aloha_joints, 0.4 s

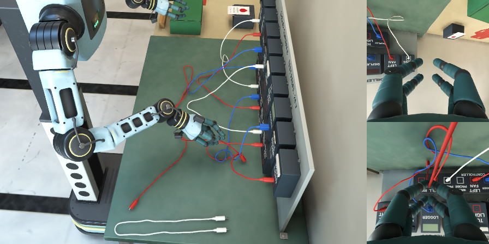R joints 7 41 -47 106 -23 -50 -16, 521 -203 130, 84 -3 -53, 4 100 0, 0, tips 19 -4 132, 19 7 132, -19 5 132, -19 -5 132. L joints 7 99 -76 136 -45 -71 46, 356 422 228, 87 31 -38, -34 94 1, 18, tips 18 18 131, 19 -17 131, -19 -17 131, -19 17 131. Torso joints 901. Base. Camera 465 -967 1112, -5 64 -76, 100 8 0
[0.124, 1.731, -1.326, 2.368, -0.785, -1.239, 0.803, 0.16, 0.018, 0.018, 0.131, 0.019, -0.017, 0.131, -0.019, -0.017, 0.131, -0.019, 0.017, 0.131, 0.129, 0.711, -0.820, 1.846, -0.398, -0.872, -0.277, 0.00, 0.019, -0.004, 0.132, 0.019, 0.007, 0.132, -0.019, 0.005, 0.132, -0.019, -0.005, 0.132, 0.901, 0.000, 0.000, 0.000]

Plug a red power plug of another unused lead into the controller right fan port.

[0.124, 1.733, -1.326, 2.370, -0.784, -1.239, 0.803, 0.17, 0.018, 0.018, 0.131, 0.019, -0.018, 0.131, -0.019, -0.017, 0.132, -0.019, 0.017, 0.131, 0.043, 0.916, -0.783, 2.167, -0.321, -0.990, -0.273, 0.00, 0.019, 0.012, 0.123, 0.019, -0.016, 0.119, -0.019, -0.017, 0.119, -0.019, 0.017, 0.119, 0.901, 0.000, 0.000, 0.000]
